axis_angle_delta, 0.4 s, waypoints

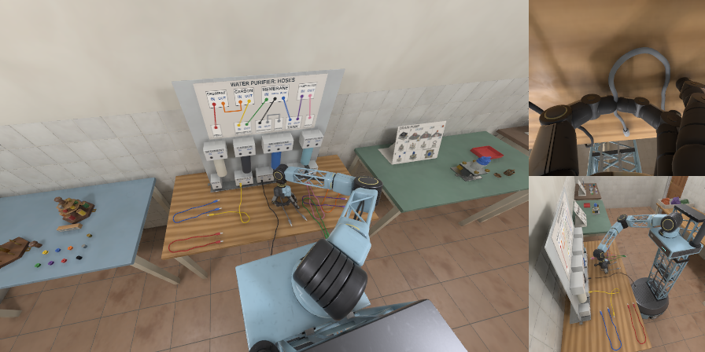R 589 -117 816, -29 -2 -96, -20 -98 8, 0, tips 0 -12 157, 30 98 174, 0 8 158, -30 101 174. Base. Head -16 50. Camera 13 182 1893, 62 -18 -77, -28 -96 0

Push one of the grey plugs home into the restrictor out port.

position: 0.0 -0.1 -0.7; rotation: 0.96 -0.26 -0.08 0.7; thumb: 0.0 1.6 -1.1; index: 0.0 -0.4 0.2; middle: 0.0 -2.5 -1.8; ring: 0.0 0.6 -0.4
